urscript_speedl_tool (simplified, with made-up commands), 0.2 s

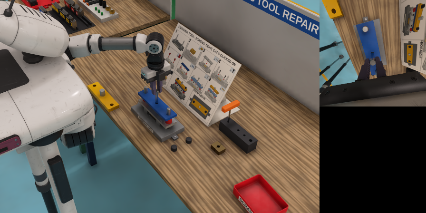R -20 970 1203, 1 100 0, 83 -1 56, 17. Base. Camera 1140, 0 66 75, 100 1 0

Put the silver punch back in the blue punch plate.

speedl(in_tool([0.000, 0.002, 0.030, 0.00, 0.00, 0.00]), a=5)
rq_move(255)
set_base([0.000, 0.000, 0.00])
